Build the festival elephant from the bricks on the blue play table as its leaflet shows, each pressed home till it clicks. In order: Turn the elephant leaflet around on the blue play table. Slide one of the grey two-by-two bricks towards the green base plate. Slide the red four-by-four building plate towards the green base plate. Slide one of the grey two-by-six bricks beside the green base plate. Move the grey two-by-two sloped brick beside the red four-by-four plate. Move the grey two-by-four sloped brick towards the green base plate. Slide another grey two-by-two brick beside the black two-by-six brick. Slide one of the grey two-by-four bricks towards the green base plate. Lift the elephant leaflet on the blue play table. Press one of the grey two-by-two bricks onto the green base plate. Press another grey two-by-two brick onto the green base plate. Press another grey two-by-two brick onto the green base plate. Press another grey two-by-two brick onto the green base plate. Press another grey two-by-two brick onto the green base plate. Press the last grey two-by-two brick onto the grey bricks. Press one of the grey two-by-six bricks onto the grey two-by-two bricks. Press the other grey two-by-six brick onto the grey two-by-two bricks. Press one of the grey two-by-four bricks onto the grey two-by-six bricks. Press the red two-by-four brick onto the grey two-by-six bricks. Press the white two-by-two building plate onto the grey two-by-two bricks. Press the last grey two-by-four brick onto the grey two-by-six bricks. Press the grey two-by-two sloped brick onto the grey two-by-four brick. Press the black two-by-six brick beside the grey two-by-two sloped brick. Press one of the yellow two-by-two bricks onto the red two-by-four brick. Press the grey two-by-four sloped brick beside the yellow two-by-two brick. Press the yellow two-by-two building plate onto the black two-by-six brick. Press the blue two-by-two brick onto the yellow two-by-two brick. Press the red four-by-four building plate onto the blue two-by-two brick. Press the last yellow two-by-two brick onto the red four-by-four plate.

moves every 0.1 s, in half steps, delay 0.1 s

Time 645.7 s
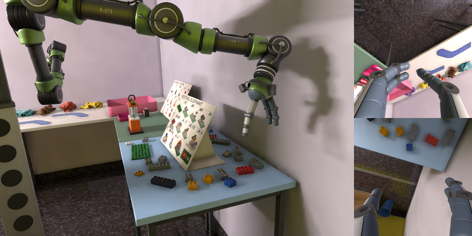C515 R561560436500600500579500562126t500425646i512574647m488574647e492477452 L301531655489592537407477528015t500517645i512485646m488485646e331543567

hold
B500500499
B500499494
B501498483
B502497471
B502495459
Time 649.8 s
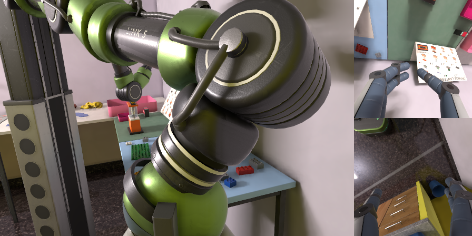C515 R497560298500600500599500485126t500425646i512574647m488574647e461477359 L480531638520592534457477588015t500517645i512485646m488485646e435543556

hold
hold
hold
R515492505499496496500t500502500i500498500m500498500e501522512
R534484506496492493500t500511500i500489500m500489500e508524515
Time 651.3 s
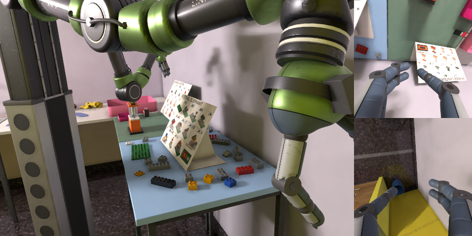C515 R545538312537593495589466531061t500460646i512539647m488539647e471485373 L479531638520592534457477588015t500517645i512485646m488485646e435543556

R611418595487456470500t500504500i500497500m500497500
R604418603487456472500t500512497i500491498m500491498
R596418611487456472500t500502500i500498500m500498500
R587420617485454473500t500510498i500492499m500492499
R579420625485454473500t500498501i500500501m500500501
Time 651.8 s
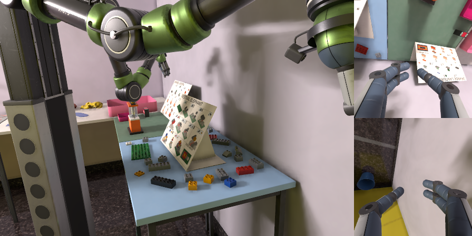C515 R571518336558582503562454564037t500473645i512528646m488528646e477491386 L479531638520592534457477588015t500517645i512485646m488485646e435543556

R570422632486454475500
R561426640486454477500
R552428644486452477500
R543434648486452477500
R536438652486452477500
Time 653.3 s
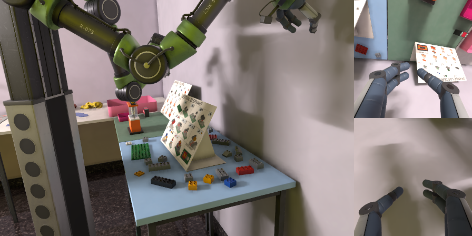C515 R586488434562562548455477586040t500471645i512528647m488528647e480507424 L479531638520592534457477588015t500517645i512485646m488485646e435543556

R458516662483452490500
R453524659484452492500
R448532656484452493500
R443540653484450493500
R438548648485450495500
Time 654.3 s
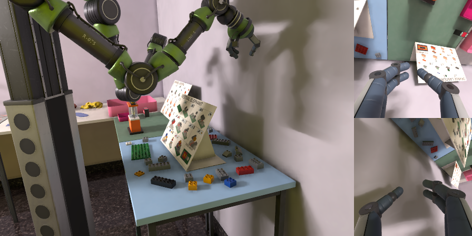C515 R562506501525573564407500537040t500471645i512528647m488528647e467518449 L479531638520592534457477588015t500517645i512485646m488485646e435543556

R415582620485454499500
R410584616485456499500
R407588610486456501500
R401590605484456502500
R398592598484456502500
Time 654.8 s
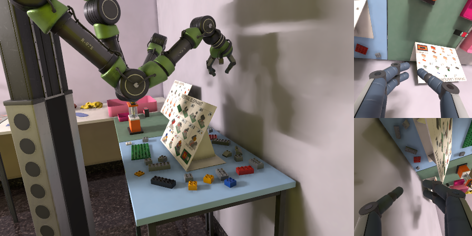C515 R543525527504580560400502504040t500471645i512528647m488528647e458523458 L479531638520592534457477588015t500517645i512485646m488485646e435543556

R396592592486456501500
R403584578488462501500
R412572564490466500500
R430554545492474500500
R448540531494482499500
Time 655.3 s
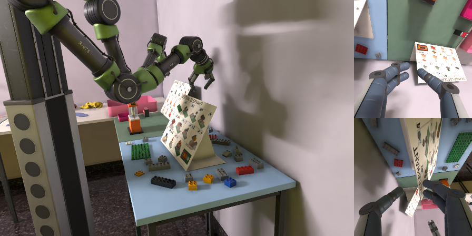C515 R523543545487586550403500475040t500471645i512528647m488528647e449527463 L479531638520592533457477588015t500517645i512485646m488485646e435543556

R471522517498490500500
R485510508
R496500499500498500500
R498498499
hold
R498498499
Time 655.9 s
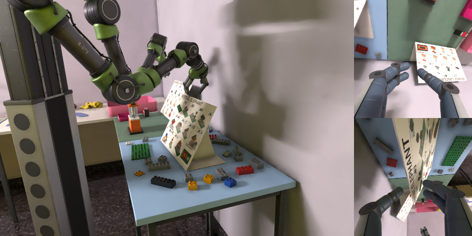C515 R518547548484587547405500469040t500471645i512528647m488528647e446528464 L479531638520592534457477588015t500517645i512485646m488485646e435543556

hold
hold
hold
hold
R495496495
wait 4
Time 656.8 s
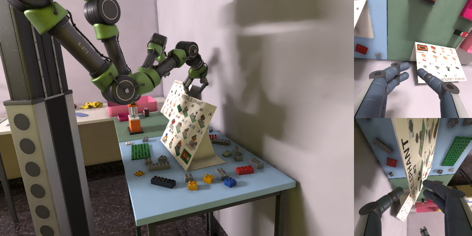C515 R517547547484587547405500469040t500471645i512528647m488528647e446528464 L479531638520592534457477588015t500517645i512485646m488485646e435543556

R497530495t500504500i500495500m500495500
R498558492
R498570490t500504500i500495500m500495500
R499556494t500504500i500495500m500495500
R497536497t500504500i500495500m500495500
R498522499t500504500i500495500m500495500
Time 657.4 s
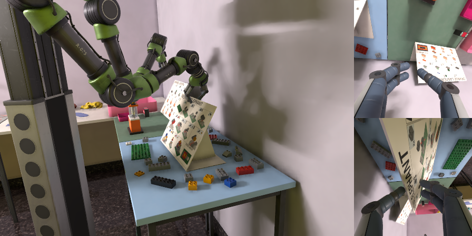C515 R517557547484587547405500468029t500476645i512522647m488522647e444530462 L479531638520592534457477588015t500517645i512485646m488485646e435543556

R498510499t500504500i500495500m500495500
Rt500504500i500495500m500495500
Rt500504500i500495500m500495500
Rt500504500i500495500m500495500
Rt500504500i500495500m500495500
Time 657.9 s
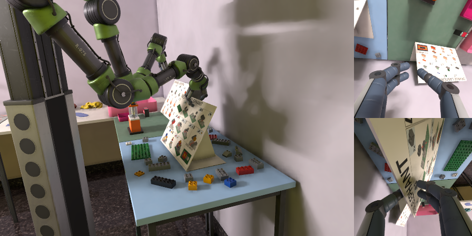C515 R517560546484587547405500469015t500483645i512514647m488514647e444531462 L479531638520592533457477588015t500517645i512485646m488485646e435543556

Rt500504500i500495500m500495500
Rt500504500i500495500m500495500
Rt500499500i500494500m500495500
Rt500499500i500500499m500495500
Rt500506498i500495498m500497498
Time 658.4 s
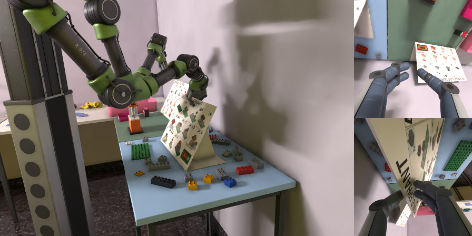C515 R517560546484587547405500469006t500485646i512510648m488507647e444531462 L479531638520592534457477588015t500517645i512485646m488485646e435543556

Rt500513495i500492496m500494496
Rt500516493i500488495m500492495
hold
Ri500487495
hold
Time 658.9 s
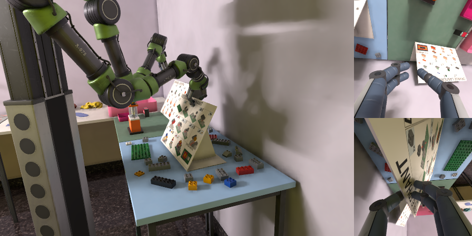C515 R518560547484587547405499469001t500488645i512509647m488503644e444530462 L479531638520592533457477588015t500517645i512485646m488485646e435543556

hold
R482488494 L509512494496502499500
R466476487 L522526489489504496500
R444456480 L544546479482506494500
R431440475 L565562472478508493500
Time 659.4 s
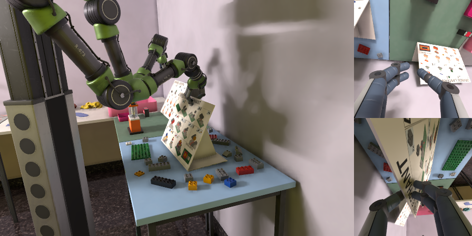C515 R515558545484587547405499469000t500488644i512509647m488503644e443531461 L481534637521593530458481589015t500517645i512485646m488485646e435543556

R424420475 L590580463476510493500
R428410474500502500500 L609594456473510492500
R455420467496516501500t500511495i500492496m500491496 L618602450475510491500
R483440455490532502500 L620606449475510491500
R508456430484548504500 L618610450477510491500
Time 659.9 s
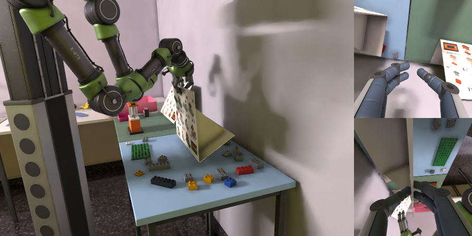C515 R502541539488588546403499476000t500490644i512506646m488504645e436536458 L505555627528596509465501594015t500517645i512485646m488485646e439543555

R519462407482558502500 L616612452477508491500
R527468387484562502500 L610618454479508490500
R530472376485562499500 L607622456479508490500
R533480369489560498500 L597628459479508490500
R533482367491558498500 L588630463479508490500
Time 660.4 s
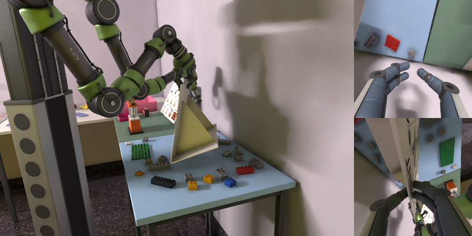C515 R507536518504592539401497516000t500490644i512506646m488504645e435537456 L528579618532594493471517594015t500517645i512485646m488485646e445541556

R533488367493554497500 L571622471481506490500
R533492367493552497500 L557606479486506491500
R535494367495552495500 L538582485490504492500
R535498367499554494500 L522558491492504494500
R535500367501554494500 L509534494
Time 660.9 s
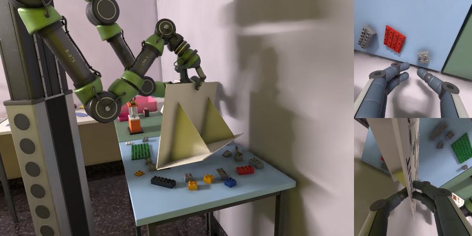C515 R516534487522593530418501557000t500490644i512506646m488504644e434539447 L542604612537591479477531592015t500517645i512485646m488485646e453537560

R533504367502554491500
R533508367504556491500 L500502498
R532512371506558488500
R527516387508558490500
R521518407508552490500
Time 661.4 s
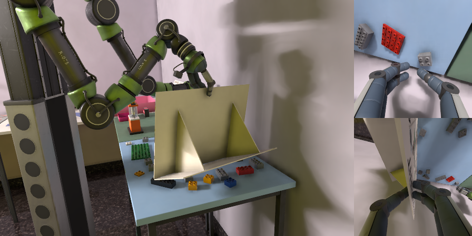C515 R524536460538590521448502585000t500490644i512506646m488504644e431541439 L543606612538590479477532592015t500517645i512485646m488485646e454537561

R515516433508542490500
R509512453506532490500
R504506472
R499500488501510498500
hold
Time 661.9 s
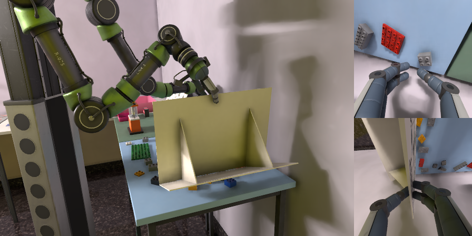C515 R527539450547587516468500595000t500490644i512506646m488504645e429542437 L543606612538590479477531592015t500517645i512485646m488485646e454537561

hold
R498498499t500510496m500490495
hold
hold
L497496497
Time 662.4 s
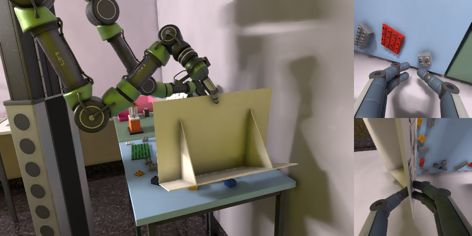C515 R527539450547587515469500595000t500489644i512506646m488504644e429542437 L543606612538590479477531592015t500517645i512485646m488485646e454537561

L497494495
hold
hold
hold
L494518501
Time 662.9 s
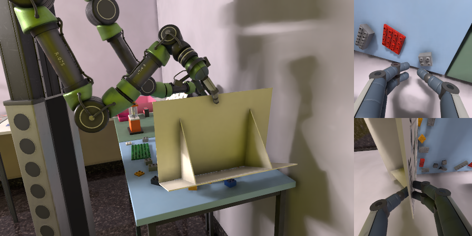C515 R527539450547587515469500595000t500489644i512506646m488503644e429542437 L543606612538590479477531592015t500517645i512485646m488485646e454537560

L491536504
L489542505
L492532502
L496518499
L495508497
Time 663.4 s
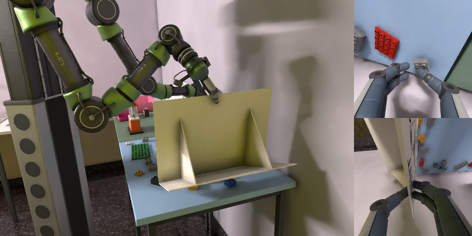C515 R527539450547587515469500595000t500489644i512506646m488503644e429542437 L541612612538590478477532592015t500517645i512485646m488485646e454537561

L486502493500498500500
L471502488
L450502479
L431500469t500501501
L418500456
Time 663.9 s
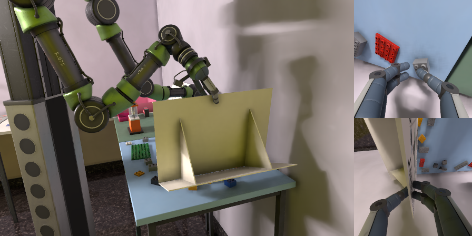C515 R527539450547587515469500595000t500489644i512506646m488503644e429542437 L535613610538590479477531592014t500516645i512485646m488485646e448540557

L411500445
L411500435t500502501
L413502428
L420502422t500502501
L427502416
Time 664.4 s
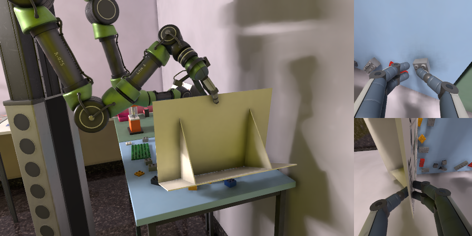C515 R527539450547587515469500595000t500489644i512506646m488503644e429542437 L518613597538590479476531592014t500516645i512485646m488485646e429546544

L432502411
Ri500493497m500489494 L437502408t500502501
L443502405
L448502401t500503501
L455502397
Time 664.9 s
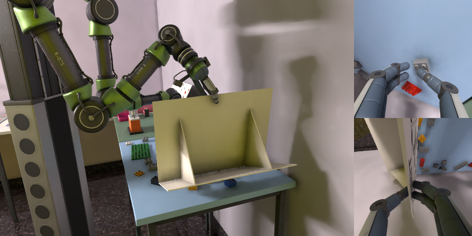C515 R527539450547587515469500595000t500489644i512506646m488503644e429542437 L506613580538590480476531592014t500516646i512485646m488485646e415546535

L459502397
L463504396
L467504393
L471504392
L474504391
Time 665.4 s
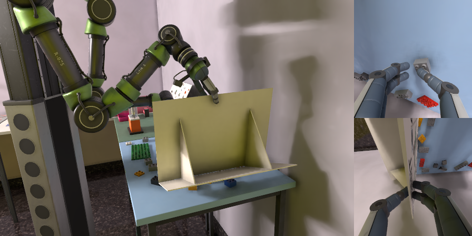C515 R527539450547587515469500595000t500489644i512506646m488503644e429542437 L499613558538590480476531592015t500517646i512485646m488485646e400544532

L477504392
L481502392
L481502392
L485504391
L487504390t500501500
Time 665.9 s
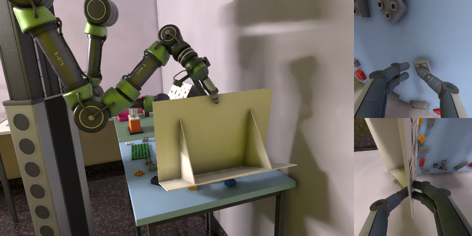C515 R527539450547587515469500595000t500489644i512506646m488503644e430542437 L494613533538590480476531592015t500517646i512485646m488485646e393543542

L487504392
L486502398
L487502409
L487502429
L488502449
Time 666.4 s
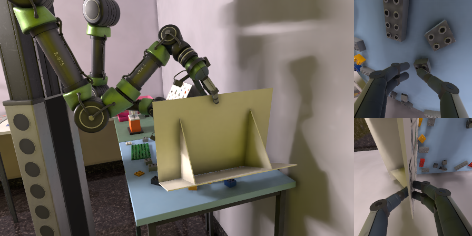C515 R527539450547587515469500595000t500489644i512506646m488503644e430542437 L492613513538590480476531592015t500516645i512485646m488485646e400544549

L489502472t500502501
hold
hold
hold
L497492497
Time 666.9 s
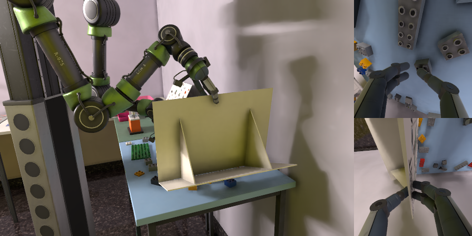C515 R527539450547587515469500595000t500489644i512506646m488503644e430542437 L491613510538590479476531592015t500517645i512485646m488485646e401544549

L497484497
L498472499
L501466504502502500500t500499500
L514464523511504502500
L532466548521508503500
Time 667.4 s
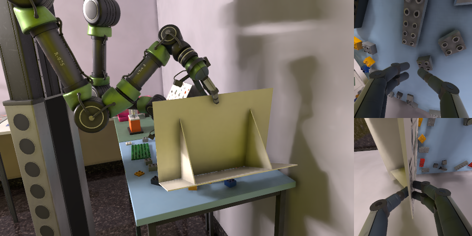C515 R527539450547587515469500595000t500489644i512506646m488503644e430542437 L492608511538590480477530593016t500517646i512485646m488485646e401544549

L553470578530510505500
L566476599534512504500
L574482616534512506500
L580486623532510505500
L581490627530510505500
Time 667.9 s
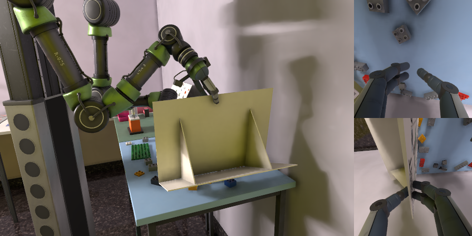C515 R527539449547587515469500595000t500489644i512506646m488503644e430542437 L504603529533594496484510598015t500517646i512485646m488485646e406545543

L581494627528510506500
L581498627528510506500
L583502626528510506500
L583506626528510506500
L581508627529510508500
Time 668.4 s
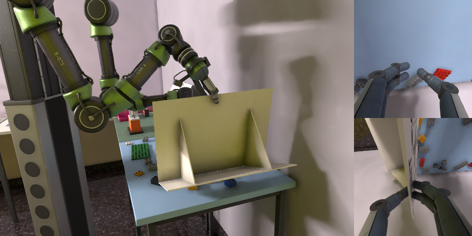C515 R527539450547587515469500595000t500489644i512506646m488503644e429542437 L522603557528595512492490599015t500517646i512485646m488485646e419546538

L581512625529510508500
L580514621529510510500
L570518607529510510500
L560518591527510508500
L542518566522508507500
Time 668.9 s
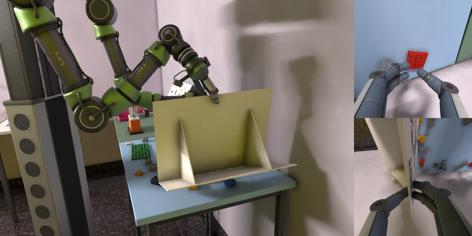C515 R527539450547587515469500595000t500489644i512506646m488503644e429542437 L539606583523593530500470595015t500517646i512485646m488485646e439544540

L531514544517506504500
L516508523
L506502509506502501500
hold
L498498499
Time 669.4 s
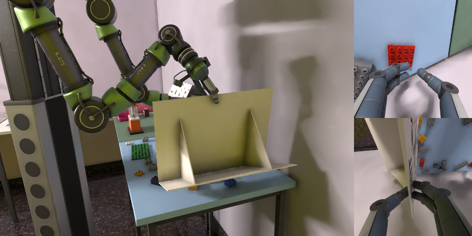C515 R527539450547587515469500595000t500489644i512506646m488503644e429542437 L544609591521590538505461592015t500517646i512485646m488485646e448542542

hold
hold
hold
L498514499
Ri500494498m500488494 L498528500
L498534500
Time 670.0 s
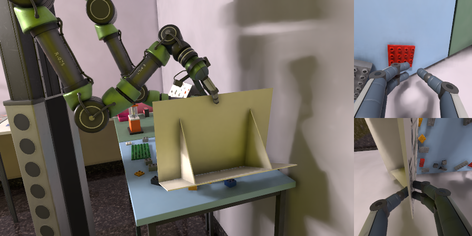C515 R527539450547587515469500595000t500489644i512506646m488503644e429542437 L544609591521590538505460592015t500517646i512485646m488485646e449542542

L498530500
L498518499
L495510497
L484502493
L469500491
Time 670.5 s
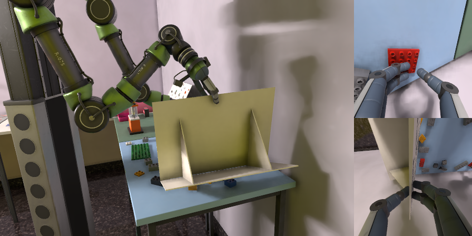C515 R527539450547587515469500595000t500489644i512507646m488502644e429542437 L544615591521590538505460592015t500517646i512486646m488485646e451541542

L447500484i500497501
L429498478
L413498469
L402498467
L397498465
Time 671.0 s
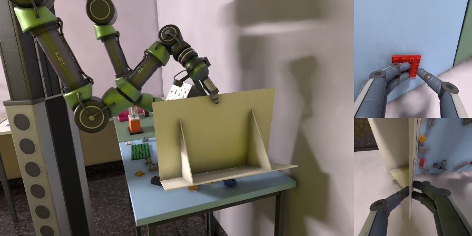C515 R527539450547587515469500595000t500489644i512507646m488502644e429542437 L533615587521590538505460592015t500517646i512485646m488485646e439545540

L397500465
L397500465
Ri500492497m500490494 L396500467
L395500465
L395500465
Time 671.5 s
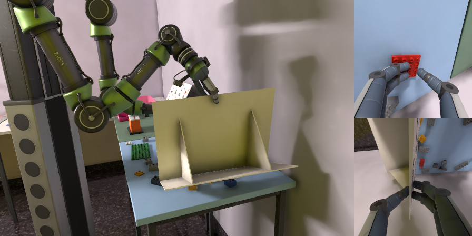C515 R527539450547587515469500595000t500489644i512507646m488502644e429542437 L511615580521590538505460592015t500517646i512485646m488485646e416546538

L397500465
L396500467
L398500466
L398500466
L404500467
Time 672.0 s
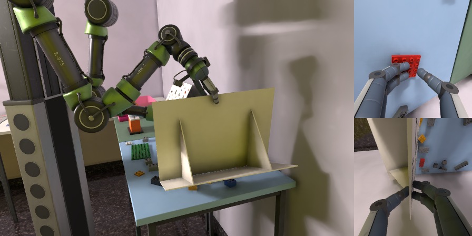C515 R527539450547587515469500595000t500489644i512507646m488502644e429542437 L489615572521590538505460592015t500517646i512485646m488485646e395543539

L413500471
L433500479
L453500484498500500500
L473500492i500499501
hold
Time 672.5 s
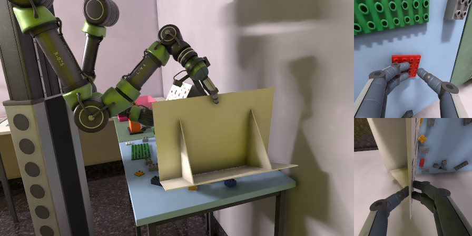C515 R527539450547587515469500595000t500489644i512506646m488502644e430542437 L472615567521590538505460592015t500517646i512485646m488485646e382538546

hold
hold
L498490499
L498480499
L498470500i500499500
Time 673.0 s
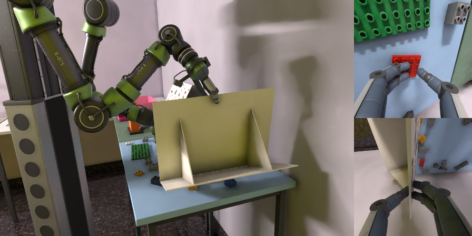C515 R527539450547587515469500595000t500489644i512506646m488502644e430542437 L471614566521590537505461592015t500517646i512484647m488485646e381537547

L501464496
L517462476491498498500i500500499
L538462450483494496500
L572462432472488496500
L604464426467484498500
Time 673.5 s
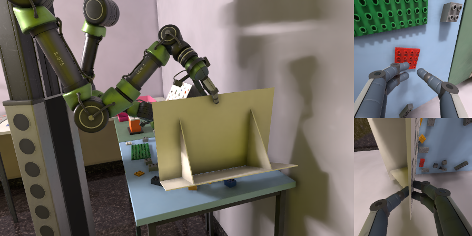C515 R527539450547587515469500595000t500489644i512506646m488502644e430542437 L473608563522592534503465593015t500517646i512484646m488485646e381538548

L632468434463484498500
L646474447465484498500
L654480464465484498500
L657486478467486500500
L659494494467486500500
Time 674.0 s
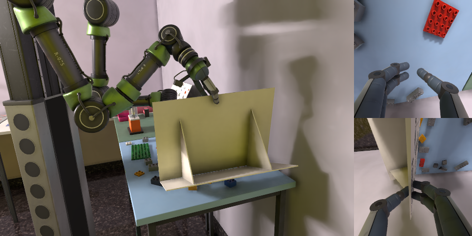C515 R527539449547587515469500595000t500489644i512506646m488502644e430542437 L501602549520597512492489599016t500517646i512484646m488485646e406545541

L660500506467486501500
L657506523467484501500
L650510535467484501500
L628514546469486501500
L602516548474488502500
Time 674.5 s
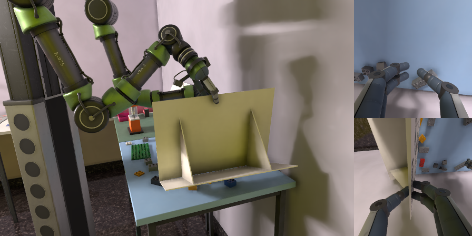C515 R527539450547587515469500595000t500489644i512506646m488502644e429542437 L538603551519597488479516597016t500517646i512484646m488485646e448542539

L568514546480490501500
L543510535486492501500
L522506522492496500500
hold
hold
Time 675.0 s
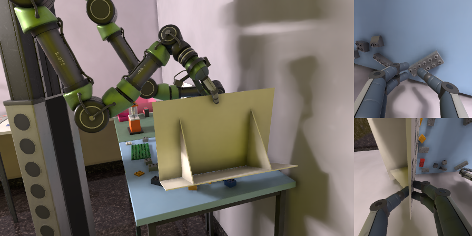C515 R527539450547587515469500595000t500489644i512506646m488502644e429542437 L551606559518595477473528592016t500517646i512484646m488485646e460537544

hold
Ri500492496m500491495
hold
hold
L497514503
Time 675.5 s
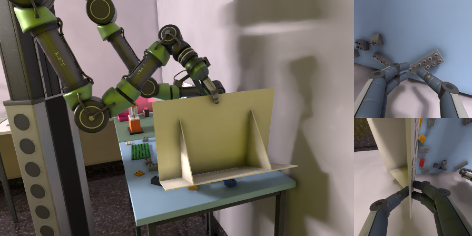C515 R527539450547587515469500595000t500489644i512506646m488502644e429542437 L551606559519595476473528592016t500517646i512484646m488485646e461537544

L496528507
L496536507
L497530505
L498518500
L496508499
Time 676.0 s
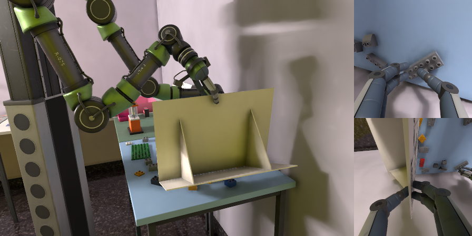C515 R527539450547587515469500595000t500489644i512506646m488502644e429542437 L551612560519595476473528592016t500517646i512484646m488485646e461537544

L486500495
L471500490
L450500481t500501500
L430500473
L414500467
